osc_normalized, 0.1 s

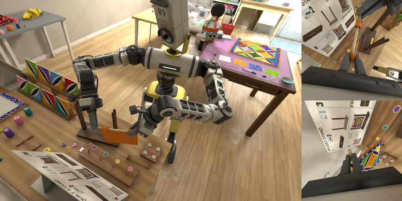R 528 -237 1095, 58 37 -73, -74 -12 -66, 8. L 506 -82 1094, 9 -56 -82, -99 -17 0, 17. Base. Camera 888 47 1659, -72 -12 -69, -24 97 8

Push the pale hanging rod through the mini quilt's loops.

[-0.001, 0.003, -0.001, 0.000, 0.000, 0.000, 1.00, 0.000, 0.000, 0.000, 0.000, 0.000, 0.000, 1.00, 0.000, 0.000, 0.000]
